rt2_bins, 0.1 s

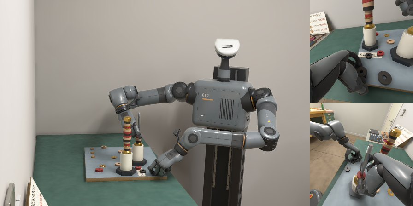R 520 -258 140, -28 33 -90, 85 52 -7, 13, tips 18 26 108, 26 65 110, 6 45 65, -14 43 58. L 591 -115 16, -25 -35 -90, -89 45 7, 20, tips 17 -21 108, 26 -71 109, 6 -44 75, -13 -40 67. Camera 2174 550 648, -90 -40 -18, -41 91 4

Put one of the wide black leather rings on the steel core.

0 131 123 132 128 128 128 212 128 127 128 128 129 128 128 128 128 128 128 128 128 128 128 128 128 128 212 128 128 128 128 129 128 128 128 128 128 128 128
